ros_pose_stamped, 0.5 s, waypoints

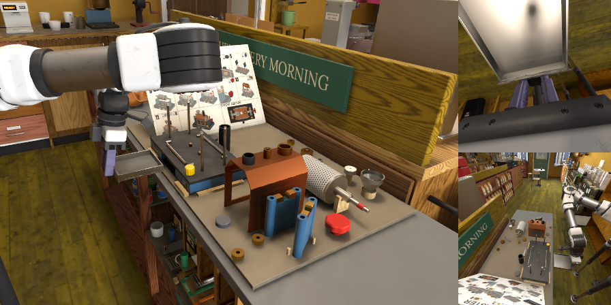R 413 207 60, -20 -6 -98, 27 -96 0, 22. Base. Camera 522 -588 494, 22 86 -46, 97 -24 2
pose: {position: {x: 0.4126, y: 0.2071, z: 0.0599}, orientation: {x: 0.985, y: 0.137, z: -0.106, w: 0.016}}
gripper: {position: 0.0220}
base: {forward: 0.0000, left: 0.0000, turn_left: 0.000}

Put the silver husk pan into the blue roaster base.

pose: {position: {x: 0.4251, y: 0.2115, z: 0.0429}, orientation: {x: 0.984, y: 0.142, z: -0.102, w: 0.016}}
gripper: {position: 0.0013}
